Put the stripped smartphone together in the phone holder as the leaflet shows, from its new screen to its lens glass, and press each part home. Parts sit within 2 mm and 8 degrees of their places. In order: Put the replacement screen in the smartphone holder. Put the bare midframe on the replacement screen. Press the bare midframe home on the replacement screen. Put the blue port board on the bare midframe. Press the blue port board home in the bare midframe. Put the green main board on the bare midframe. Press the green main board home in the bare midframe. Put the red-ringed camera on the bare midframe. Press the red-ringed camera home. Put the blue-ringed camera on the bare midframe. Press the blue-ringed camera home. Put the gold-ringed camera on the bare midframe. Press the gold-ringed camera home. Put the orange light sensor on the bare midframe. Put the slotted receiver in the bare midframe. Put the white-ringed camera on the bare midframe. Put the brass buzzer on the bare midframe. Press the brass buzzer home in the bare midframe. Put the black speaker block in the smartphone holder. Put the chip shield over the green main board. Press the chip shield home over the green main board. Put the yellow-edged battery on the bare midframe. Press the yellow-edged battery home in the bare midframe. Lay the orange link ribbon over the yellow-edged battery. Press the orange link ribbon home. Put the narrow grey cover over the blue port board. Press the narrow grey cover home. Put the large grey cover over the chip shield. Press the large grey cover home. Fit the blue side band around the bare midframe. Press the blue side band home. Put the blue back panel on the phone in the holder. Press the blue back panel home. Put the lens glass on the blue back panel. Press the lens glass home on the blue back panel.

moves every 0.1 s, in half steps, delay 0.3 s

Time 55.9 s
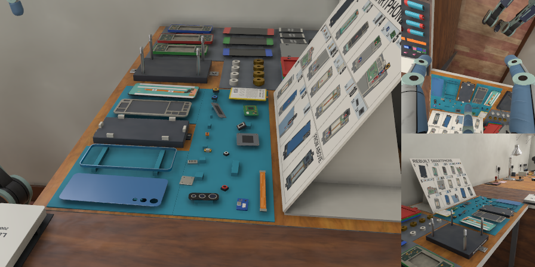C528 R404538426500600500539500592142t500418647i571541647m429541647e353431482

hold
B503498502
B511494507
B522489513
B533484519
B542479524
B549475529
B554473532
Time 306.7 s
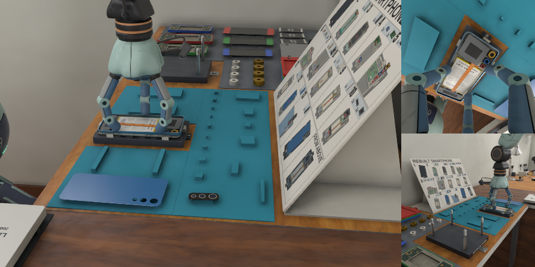C528 R470588428499600499490499400073t500456647i538522646m461522647e419456445

R500526500t500499500
R500528500i500500501
R500530500502500500500m501500502
hold
hold
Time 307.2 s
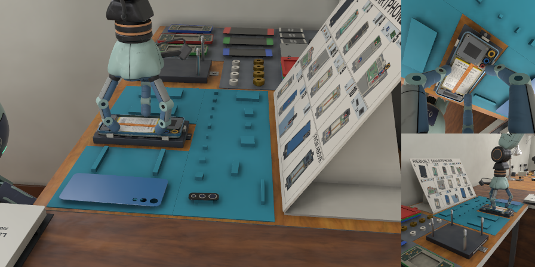C528 R470588428500600499488499401073t500456646i538522645m461522645e420456445

Ri501501503m502501503
hold
Rt500499501
hold
R500528502t500498501i503503503m500503503
R500510502t500497501
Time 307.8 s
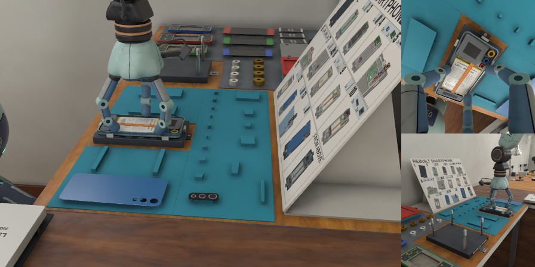C528 R470588428500600498488498401073t500455646i538522646m461522645e420456445

R500492500i504503502m500503503
R500472500i504503501m499503502
R500460500t500500499i502501500m499501500
R500470500t500501499i499499498m499499498
hold
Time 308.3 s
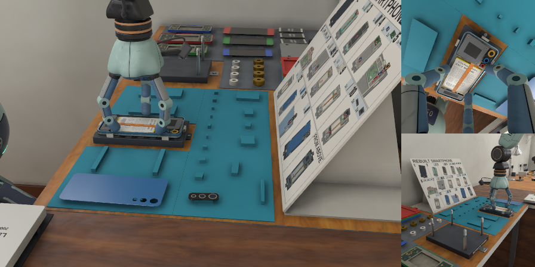C528 R470587428500600499488499401076t500453647i540523648m461524648e419456445

hold
hold
hold
R496498487500486500500t500498500i502501500m499500500
R491498471500468500500
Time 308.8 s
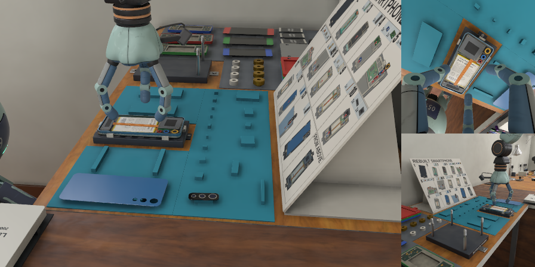C528 R470582428500600499488499401077t500454646i540523646m460524647e415454446

R483500450500446502500
R476506431500428502500
R474510419500416500500
R473514417500410500500
R471516416498408500500
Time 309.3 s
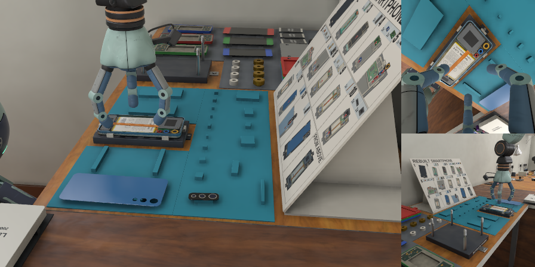C528 R467582420499600500518500402079t500452646i541524646m459523647e415454445

R471518416498408500500
R473520417498412500500
R477522425500420500500
R480520443500438500500
R487516464498460500500
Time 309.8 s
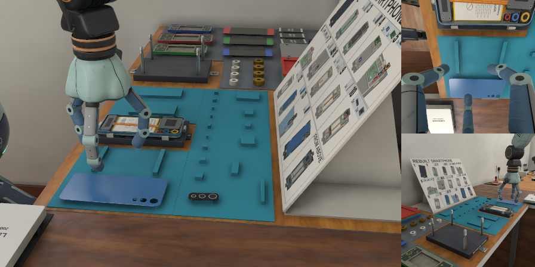C528 R460586397500600500585500447079t500452646i542524646m459523647e416456436

R493510483498478500500
hold
hold
hold
hold
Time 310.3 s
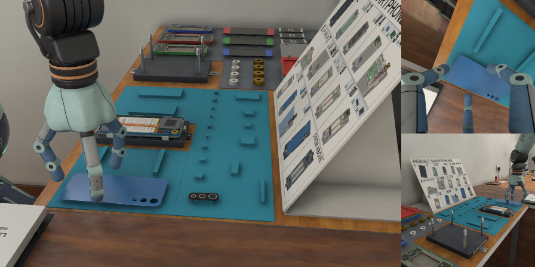C528 R456590386500600500599500487079t500452646i542524646m459523647e419460428

R500506500
R500512500
R500514500
R500512500
hold
hold
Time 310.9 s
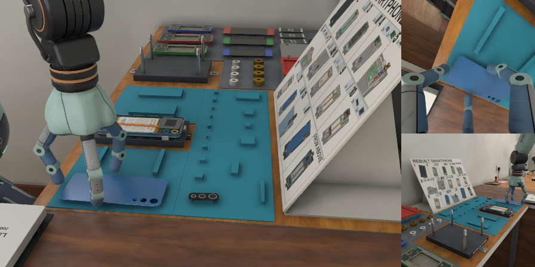C528 R456591386500600500599500486079t500452646i542524646m459523647e419460427

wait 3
Rt500505499i496498499m504498498
hold
Ri496498499m504498498
Rt500505497i497498500m502499500
Rt500505500i493496500m506497500
Rt500503500
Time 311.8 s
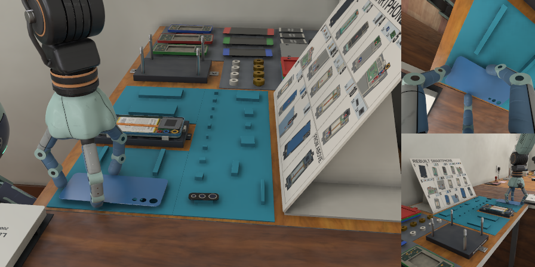C528 R456593386500600500599500486073t500456645i539523646m462522645e420461427

R500498500t500502500i493496498m506497498
R500494500
R500490500m504498499
R500488500498498500500
R500490500
R502494500500500500500
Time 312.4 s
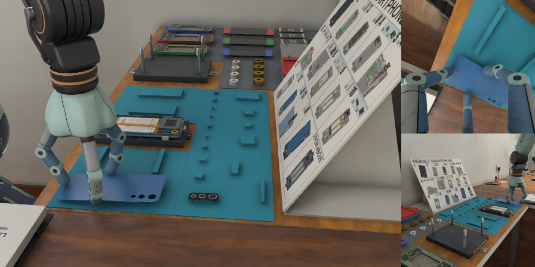C528 R456591386500600500599500486064t500461644i536519645m464519644e420461427

Ri497500500
hold
hold
hold
hold
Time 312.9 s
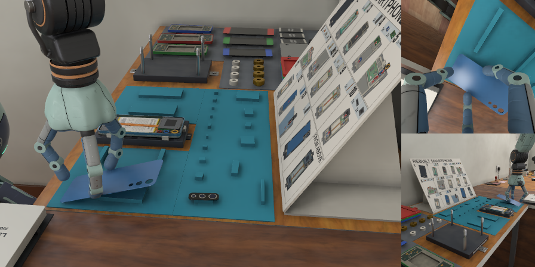C528 R456590386500600499599500487063t500461644i536519645m465519645e419460428

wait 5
R501490518500500502500
R505482540501500506500
R513478571502500512500
R517480596503500516500
R520484610503498518500
R521486616503498518500
